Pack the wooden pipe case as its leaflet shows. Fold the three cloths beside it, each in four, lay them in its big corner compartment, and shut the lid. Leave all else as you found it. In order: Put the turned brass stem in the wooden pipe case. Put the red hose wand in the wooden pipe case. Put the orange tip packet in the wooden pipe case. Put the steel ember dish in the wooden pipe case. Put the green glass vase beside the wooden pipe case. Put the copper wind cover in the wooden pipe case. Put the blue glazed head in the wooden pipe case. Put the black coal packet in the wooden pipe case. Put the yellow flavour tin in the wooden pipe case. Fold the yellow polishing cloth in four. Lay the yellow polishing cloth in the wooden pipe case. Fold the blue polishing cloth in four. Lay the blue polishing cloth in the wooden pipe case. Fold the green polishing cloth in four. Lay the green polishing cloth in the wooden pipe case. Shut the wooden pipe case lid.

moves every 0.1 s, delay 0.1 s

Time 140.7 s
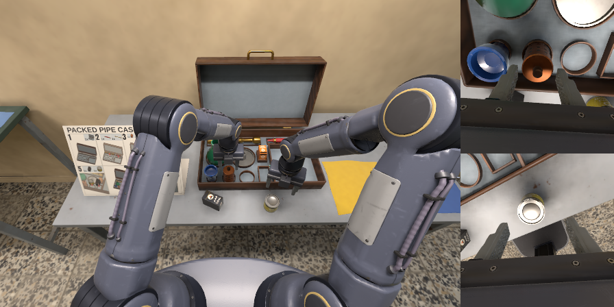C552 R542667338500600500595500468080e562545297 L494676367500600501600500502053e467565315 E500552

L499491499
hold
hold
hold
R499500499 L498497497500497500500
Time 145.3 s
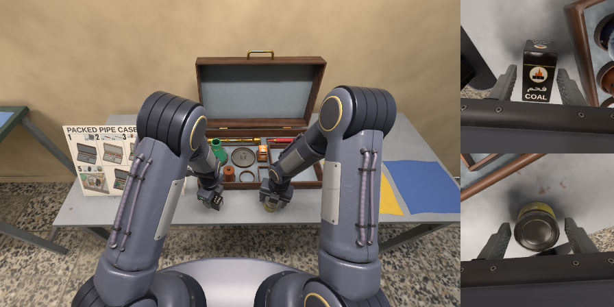C552 R538693336501600500594499467072e550560315 L479691338500600500542500591056e473560308 E500552

R500499499500500500497
L500499499500500500497
R499499499500500500497
L500500499500500500497
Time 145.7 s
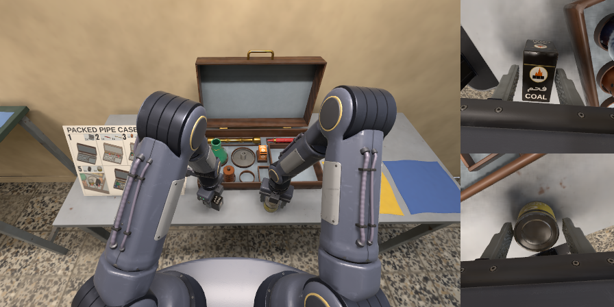C552 R538693336501600500594499467069e550560315 L479691338500600500542500591050e473560308 E500552

R499500499500500500497
R500500499 L500499499500500500497
R500500499500500500497
R500499499 L499499500501500500497
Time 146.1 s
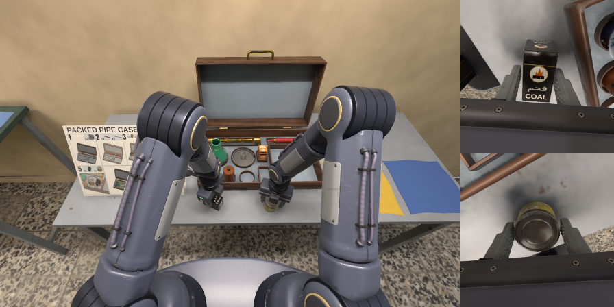C552 R538693336501600500594499467063e550560315 L479691338500600500542500591044e474560308 E500552

R500499499500500500497
L500500499500500500497
R500499499500500500497
L500499499500500500497
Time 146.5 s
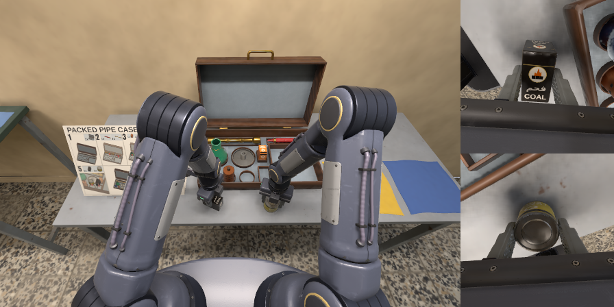C552 R538693336501600500594499467057e550560315 L479691338500600500542500591040e474560308 E500552

R500499499500500500497
hold
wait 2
R499492500 L499491499
R498483500 L499481498
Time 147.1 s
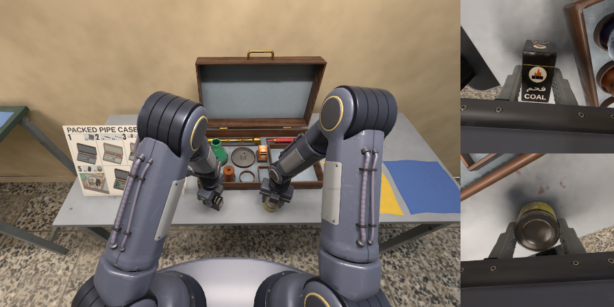C552 R538693336500600499594499467055e550560315 L479691338500600500542500591039e474560308 E500552

R498472501 L498469497500501500500
R497464502 L496464497500504500500
R494459506501500501500 L494467497500510500500
R490458512 L491473497500516500500
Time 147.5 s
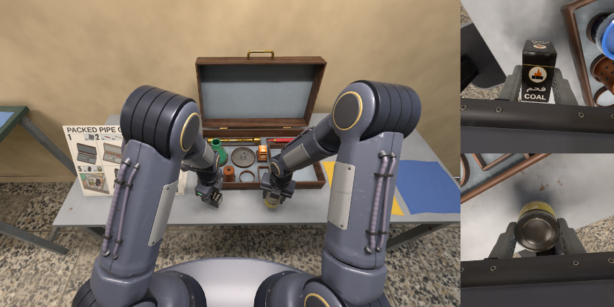C552 R537683337501600500595499467055e553553309 L478681338500600500544500590039e471552302 E500552

R484469522 L491482496500518500500
R477481531 L491487497500518500500
R472490537 L491490498500519500500
R472495537 L492491498500519500500
